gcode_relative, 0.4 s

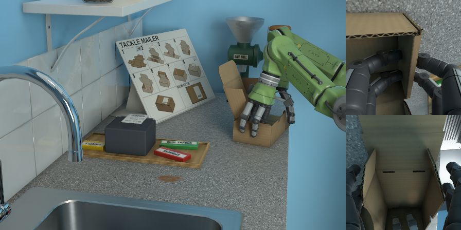R 444 -140 38, 2 29 -96, -100 5 0, 126, tips 19 -73 147, 18 73 147, -18 73 147, -18 -73 147. L 462 37 39, 24 22 -95, 5 97 24, 4, tips 18 12 142, 18 -8 140, -18 -6 141, -18 13 143. Base. Camera 121 1423 532, 37 -88 -30, -92 -40 1

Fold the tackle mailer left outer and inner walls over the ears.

T1 G91 G1 X-0.7 Y-0.1 Z0.3
T2 G91 G1 X-0.9 Y-0.4 Z-5.7 A2.8 B-0.7 C-0.2 S0.0
T2 M100 (index) 0.0 -1.2 0.8
T2 M100 (middle) 0.0 -1.1 1.3
T2 M100 (ring) 0.0 -0.3 -0.9
